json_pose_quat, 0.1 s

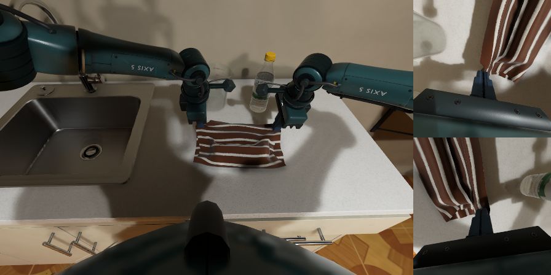R 532 -212 985, 22 5 -98, 98 0 22, 2. L 542 19 991, 22 -6 -97, -98 0 -22, 2. Base. Head 0 48. Camera 108 0 1404, 67 0 -74, 0 -100 0
{"right": {"position": [0.532, -0.212, 0.985], "rotation": [0.060, 0.702, 0.703, 0.094], "gripper": 0.002}, "left": {"position": [0.542, 0.019, 0.991], "rotation": [0.057, -0.699, 0.706, -0.096], "gripper": 0.002}, "base": [0.000, 0.000, 0.000], "head": [0.002, 0.838]}

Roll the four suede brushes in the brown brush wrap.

{"right": {"position": [0.520, -0.212, 0.990], "rotation": [0.075, 0.700, 0.701, 0.116], "gripper": 0.003}, "left": {"position": [0.529, 0.019, 0.996], "rotation": [0.073, -0.696, 0.704, -0.118], "gripper": 0.003}, "head": [0.002, 0.836]}
